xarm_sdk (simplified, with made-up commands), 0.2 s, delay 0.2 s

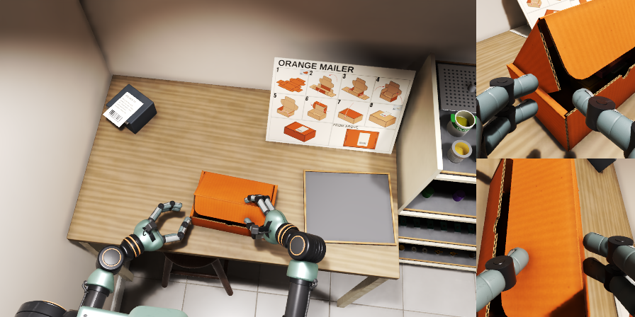R 489 -60 162, 48 66 -58, 78 -1 62, 44, tips 0 -31 146, 12 30 146, -12 30 146. L 454 134 130, 75 -60 -29, -65 -74 -15, 28, tips 0 23 146, 12 -22 147, -12 -22 147. Base. Camera 78 -105 1398, 41 8 -91, 18 -98 0
right.set_servo_cartesian([488.6, -59.9, 162.4, 133.0, -31.4, 118.2])
right.set_gripper_position(298)
right.move_thumb(0.0, -31.3, 145.7)
right.move_index(11.5, 30.4, 146.4)
right.move_middle(-11.5, 29.7, 146.2)
left.set_servo_cartesian([454.2, 134.3, 130.1, -152.8, -71.0, -67.2])
left.set_gripper_position(189)
left.move_thumb(0.0, 22.8, 145.8)
left.move_index(11.5, -22.3, 146.9)
left.move_middle(-11.5, -22.3, 146.8)
base.move(0.0, 0.0, 0.0)

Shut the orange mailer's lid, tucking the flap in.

right.set_servo_cartesian([481.1, -61.3, 125.5, 125.2, -27.2, 122.1])
right.set_gripper_position(287)
right.move_thumb(0.0, -30.5, 145.7)
right.move_index(11.5, 30.7, 146.4)
right.move_middle(-11.5, 27.9, 145.8)
left.set_servo_cartesian([432.5, 136.2, 120.5, -138.1, -35.4, -99.6])
left.set_gripper_position(190)
left.move_thumb(0.0, 23.5, 146.0)
left.move_index(11.5, -22.4, 146.9)
left.move_middle(-11.5, -22.4, 146.7)
base.move(0.1, 0.0, 0.0)
